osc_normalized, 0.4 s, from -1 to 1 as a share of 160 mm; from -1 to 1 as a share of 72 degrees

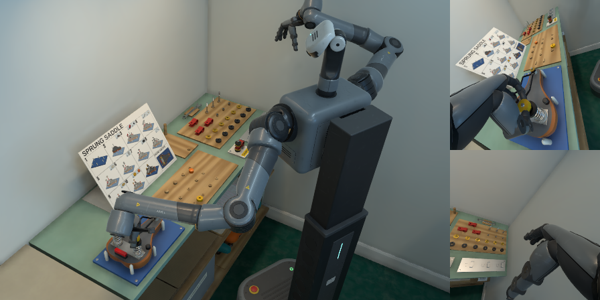R 550 -253 501, 0 0 -100, 100 0 0, 96, tips 17 -13 122, 29 106 123, 6 107 125, -18 107 121. L 172 661 131, -1 -1 -100, -90 44 0, 10, tips 17 -28 107, 26 -65 108, 6 -45 64, -13 -42 57. Base. Camera -788 953 1287, 65 -44 -62, -54 -84 3

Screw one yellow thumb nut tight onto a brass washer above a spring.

[0.000, 0.000, 0.000, 0.000, 0.000, 0.000, -1.00, 0.000, 0.000, 0.000, 0.000, 0.000, 0.000, 0.000, 0.000, 0.000, 0.000, 0.000, 0.000, 0.006, -0.003, 0.002, 0.002, -0.003, -0.075, 0.74, -0.007, 0.053, 0.013, 0.003, -0.055, 0.014, 0.000, 0.006, 0.006, -0.001, 0.003, 0.007, 0.000, 0.000, 0.000]
